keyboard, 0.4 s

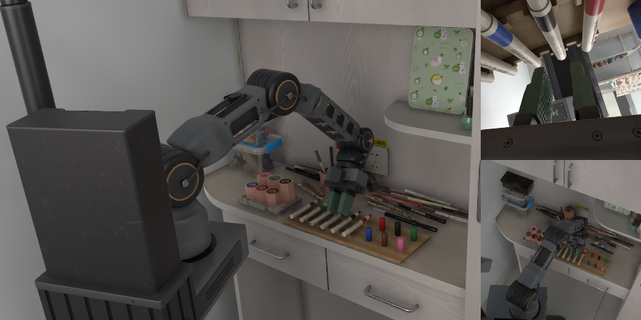R 173 710 1340, -37 75 -55, 70 -16 -69, 23. Base. Camera 776, -4 38 92, 99 11 0

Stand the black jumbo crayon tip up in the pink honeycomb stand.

> d2 f1 w2
